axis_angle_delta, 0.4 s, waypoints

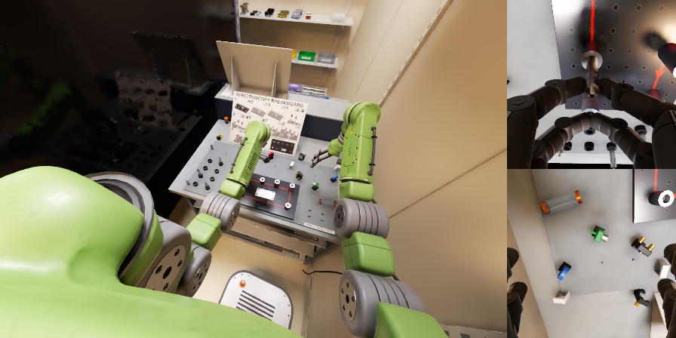R 631 -101 203, 0 0 -100, 0 100 0, 126, tips 18 -74 147, 18 74 147, -18 74 147, -18 -74 147. L 552 265 104, -2 25 -97, -100 -8 0, 7, tips 18 12 146, 18 -12 146, -18 -6 143, -18 6 143. Base. Camera 104 29 763, 56 24 -80, 39 -92 0

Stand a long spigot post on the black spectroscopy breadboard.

right position: 0.0 0.0 0.0; rotation: 0.33 -0.94 0.02 0.1; thumb: 0.0 0.0 0.0; index: 0.0 0.0 0.0; middle: 0.0 0.0 0.0; ring: 0.0 0.0 0.0
left position: 0.0 0.0 -0.9; gripper: 0.0; thumb: 0.0 -1.1 -0.5; index: 0.0 1.5 -0.6; middle: 0.0 0.9 -0.4; ring: 0.0 -0.9 -0.4
